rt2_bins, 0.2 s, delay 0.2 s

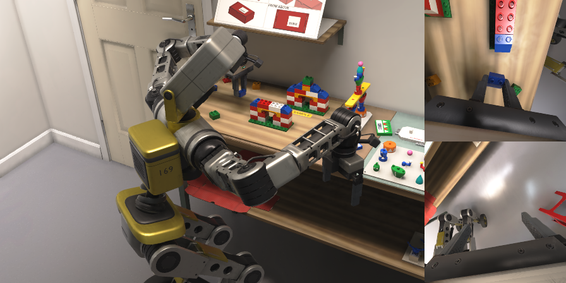R 291 -447 159, 0 0 -100, 0 -100 0, 110. L 381 270 107, 0 0 -100, -95 -32 0, 31. Base. Camera -455 -1324 1074, 34 76 -55, 89 -45 -8

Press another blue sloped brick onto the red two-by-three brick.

0 128 128 128 128 128 128 0 142 100 130 127 127 144 255 128 128 128
